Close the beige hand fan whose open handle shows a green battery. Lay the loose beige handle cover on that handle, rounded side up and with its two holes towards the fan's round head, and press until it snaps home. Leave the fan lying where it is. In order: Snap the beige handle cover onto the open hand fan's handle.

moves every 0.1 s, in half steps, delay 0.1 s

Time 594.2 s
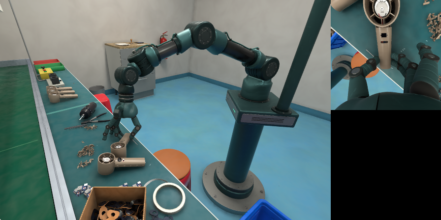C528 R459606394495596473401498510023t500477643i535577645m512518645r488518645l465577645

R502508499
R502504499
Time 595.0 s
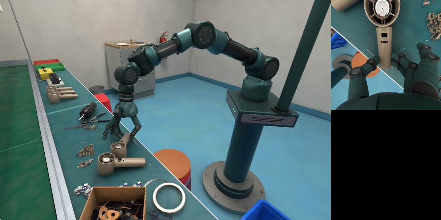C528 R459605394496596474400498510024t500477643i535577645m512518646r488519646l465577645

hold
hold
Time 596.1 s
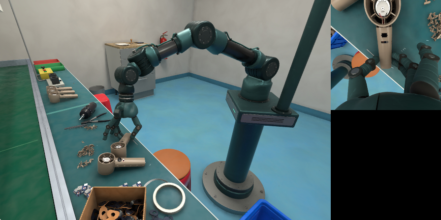C528 R459606394496596474400498510030t500474643i535578644m512522646r488523646l465578644

R500498500
R499492503t500501500i500502499l500502499
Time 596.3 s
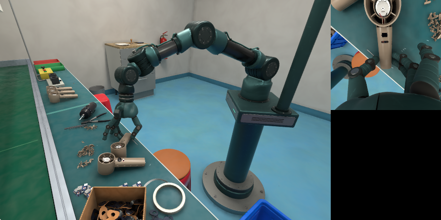C528 R459606394496596474400498510031t500474643i535579644m512522646r488523646l465579644

R499482504t500500501i500512494m500502500r500501500l500512494
R501472496504500499500i500516491r500502500l500516491
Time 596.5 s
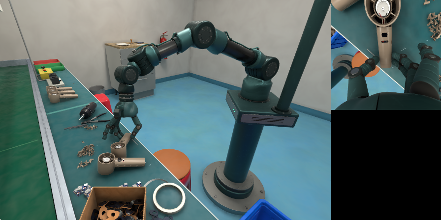C528 R459604395496596474400498510031t500474643i535582643m512523646r488523646l465582643

R499464475511498496500t500499500
R499468462517498494500t500499500i500513491m500501500l500513491
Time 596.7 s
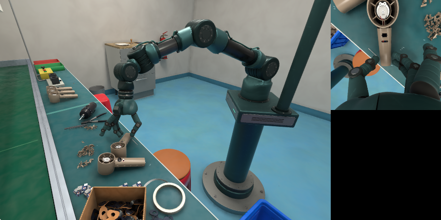C528 R459600393497597477400499509032t500474644i535592637m512524646r488524646l465592637

R499482475i500509493l500509493
Ri500507495l500507495
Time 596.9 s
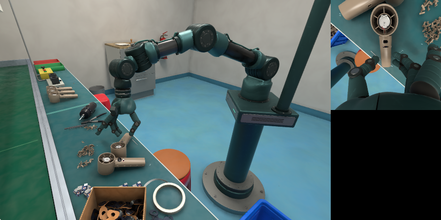C528 R459598390499598482400501509033t500473644i535600631m512524646r488525646l465600631

hold
Ri500503497l500503497
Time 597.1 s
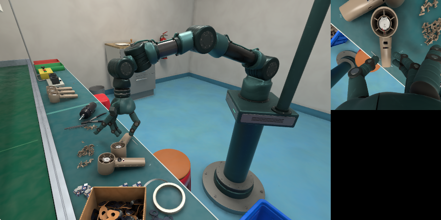C528 R459598390499598482400501509033t500473644i535601631m512524646r488525646l465601631

Ri500502498l500502498
R501502497t500503500i500501499m500496500r500496500l500501499
R501504496500498500500t500507500m500493500r500493500
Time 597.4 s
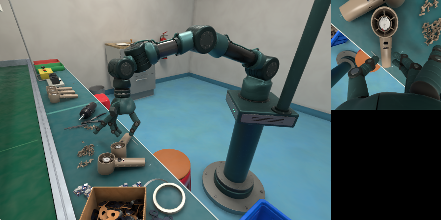C528 R459598390499598482400501509033t500473644i535603629m512524646r488525646l465603629

R501506496t500510500m500490500r500490500
R501506497t500501500m500499500r500499500
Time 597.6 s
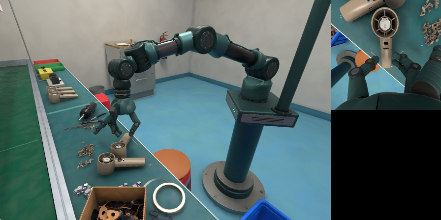C528 R459599389499598482400501508026t500476644i535603629m512520646r488520646l465603629

R501506497t500508498i500496503m500494498r500494498l500496503
R499508498t500501500i500500501m500499500r500499500l500500501
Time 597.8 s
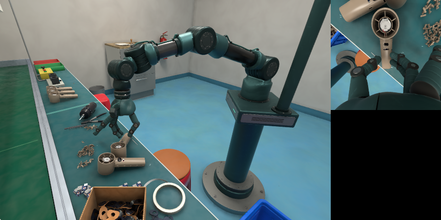C528 R460599389499598482400501508021t500479644i535603629m512518646r488518646l465603629

R499508498t500503501i500501499m500497501r500497501l500501499
R499508498t500502501m500498501r500498501
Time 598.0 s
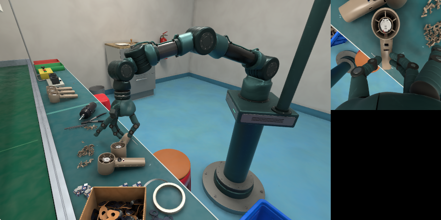C528 R460600389499598482400501508017t500481643i535601630m512516646r488516646l465601630

R499510498t500503501
R499514498t500505499i500499501m500496499r500496499l500499501
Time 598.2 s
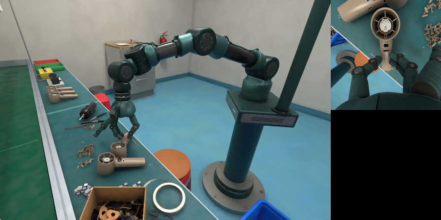C528 R459601388499598482400500508015t500482644i535602629m512515647r488515647l465602629

R501518497i500497503l500497503
R502522495i500496504l500496504
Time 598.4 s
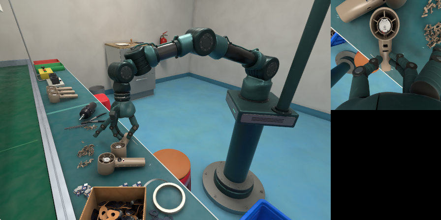C528 R459601388499598482400500508013t500483644i535602629m512514646r488514646l465602629

R502528495i500495504m500497499l500495504
R504536494i500497502l500497502
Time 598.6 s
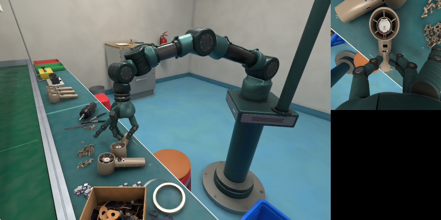C528 R459602388498598482400500508013t500483644i535600632m512514646r488514646l465600632

R506540493
R508546493i500498501l500498501
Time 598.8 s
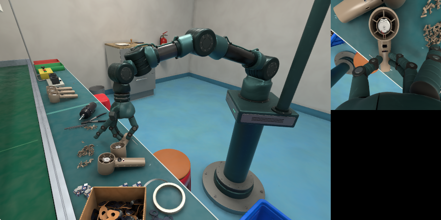C528 R458602388497598482400499508013t500482644i535597634m512513645r488513645l465597634

R508548493
R508546493
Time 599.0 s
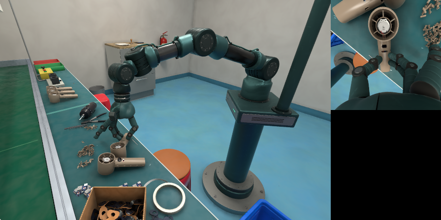C528 R458602388497598482400499509013t500481644i535595635m512513644r488513644l465595635

R509536495
R509522497
R508512499
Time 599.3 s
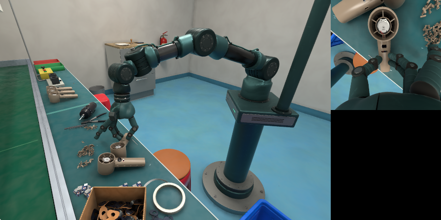C528 R458602388497598482400499508014t500482644i535595635m512513645r488513645l465595635

R507502502
R505500502
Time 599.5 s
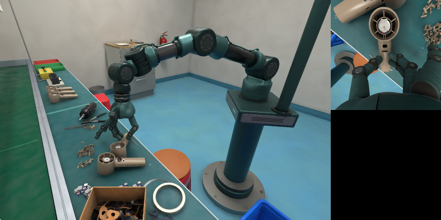C528 R459602388498598482400499508013t500483644i535595635m512514645r488514646l465595635

hold
hold
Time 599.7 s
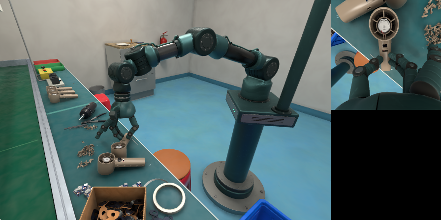C528 R459601388499598482400500508011t500484644i535595635m512513646r488514646l465595635

hold
R501486504t500500499m500499500r500499500
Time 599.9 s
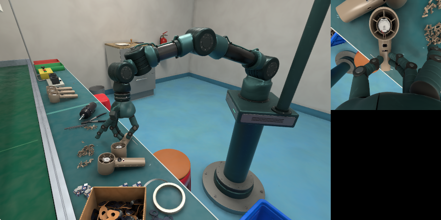C528 R459601388499598482400500508011t500485644i535595635m512513646r488514646l465595635

R503466508t500491501i500503498m500509501r500508501l500503498
R500440513t500478501i500505496m500522501r500522501l500505496
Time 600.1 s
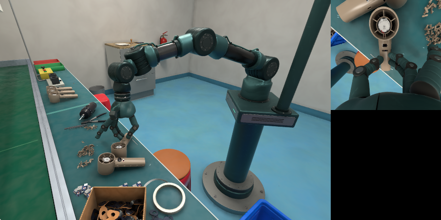C528 R459599389499598482400500508010t500485643i535595635m512513646r488513646l465595635

R501428515t500473501i500506495m500527501r500527500l500506495
R499418515i500505496l500505496
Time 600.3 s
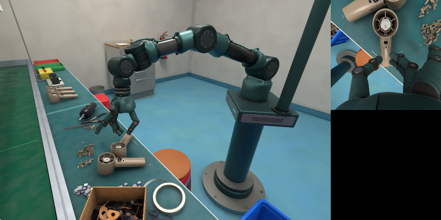C528 R459593390499598482400500508032t500476644i535598632m512525647r488525647l465598632

R501416515
R501424515
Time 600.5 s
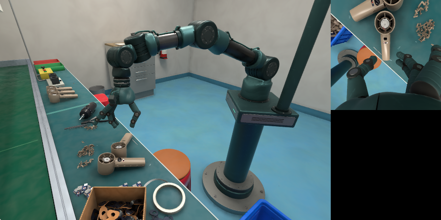C528 R460584392499598482400500508057t500463645i535602630m512538647r488538647l465602630

R500442513
R502462510
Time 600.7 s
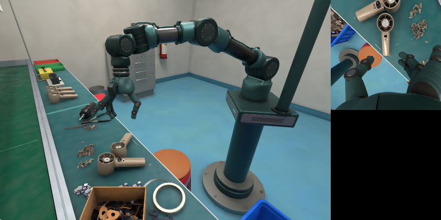C528 R460576393499598482400500508063t500459644i535603629m512540647r488541646l465603629

R502480506
R503492503
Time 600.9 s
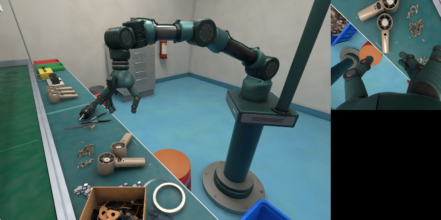C528 R460573394499598482400500508065t500458644i535603629m512541647r488541646l465603629

hold
hold
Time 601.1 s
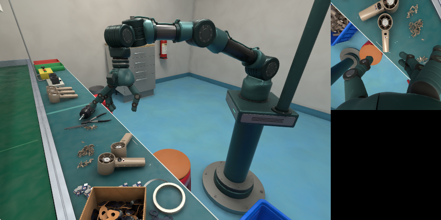C528 R460572394499598482400500508065t500458644i535603629m512541647r488541646l465603629

hold
hold
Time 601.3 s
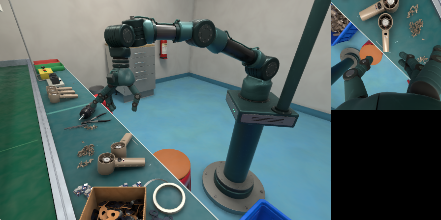C528 R460572394499598482400500508065t500458644i535603629m512541647r488541646l465603629

hold
hold
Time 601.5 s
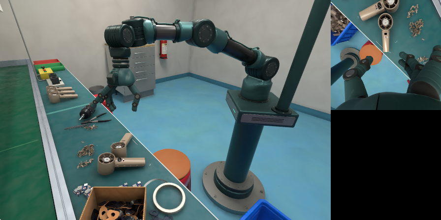C528 R460572394499598482400500508065t500458644i535603629m512541647r488541646l465603629

hold
hold
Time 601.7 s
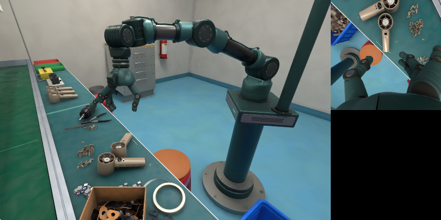C528 R460572394499598482400500508065t500458644i535603629m512541647r488541646l465603629

hold
hold
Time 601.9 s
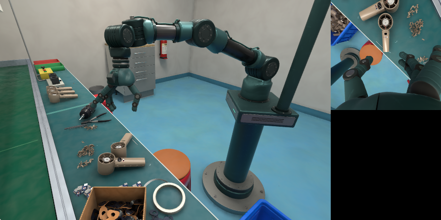C528 R460572394499598482400500508065t500458644i535603629m512541647r488541646l465603629

hold
hold
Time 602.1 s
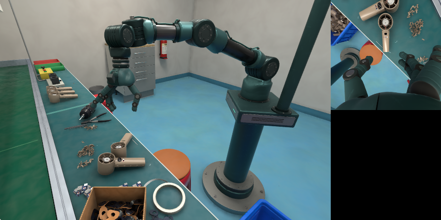C528 R460572394499598482400500508065t500458644i535603629m512541647r488541646l465603629

hold
hold
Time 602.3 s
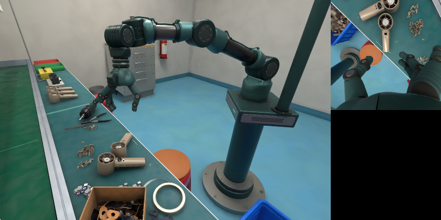C528 R460572394499598482400500508065t500458644i535603629m512541647r488541646l465603629

hold
hold
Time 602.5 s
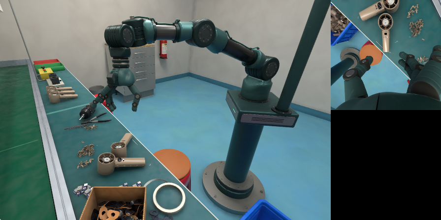C528 R460572394499598482400500508065t500458644i535603629m512541647r488541646l465603629

done
